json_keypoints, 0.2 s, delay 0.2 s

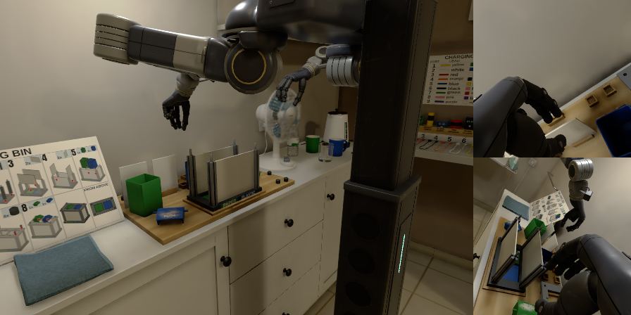R 341 -286 355, 10 29 -95, 30 90 31, 42, tips 15 18 124, 21 75 125, 4 75 125, -12 76 122, -28 78 110. L 554 83 282, 2 0 -100, -100 -2 -2, 23, tips 15 -28 124, 24 -65 126, 6 -65 125, -10 -40 66, -21 -39 59. Base. Camera -318 658 449, 69 -67 -27, -70 -71 -2
{"right": {"points": [329.0, -320.9, 468.8, 331.5, -313.8, 345.1, 350.1, -257.6, 364.4], "thumb": [14.8, 18.2, 124.4], "index": [21.1, 75.4, 125.4], "middle": [4.0, 75.4, 125.4], "ring": [-12.4, 76.2, 121.5], "little": [-27.6, 77.9, 109.6]}, "left": {"points": [551.6, 83.2, 402.0, 532.8, 82.5, 281.5, 575.4, 83.2, 282.4], "thumb": [14.6, -27.7, 124.3], "index": [23.7, -65.4, 125.7], "middle": [6.3, -65.2, 125.0], "ring": [-10.0, -40.3, 66.1], "little": [-21.4, -38.6, 59.1]}, "base": [0.0, 0.0, 0.000]}

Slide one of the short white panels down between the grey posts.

{"right": {"points": [328.9, -321.1, 468.8, 331.3, -314.0, 345.0, 350.0, -257.7, 364.3], "thumb": [14.5, 18.0, 124.5], "middle": [4.0, 76.1, 125.5], "ring": [-12.5, 76.0, 121.5], "little": [-27.5, 77.8, 109.6]}, "left": {"points": [598.2, 130.0, 343.3, 577.7, 129.8, 223.1, 620.3, 129.8, 223.4], "thumb": [14.6, -27.8, 124.3], "ring": [-10.0, -40.3, 66.2], "little": [-21.1, -38.6, 59.1]}, "base": [0.1, -0.1, 0.000]}
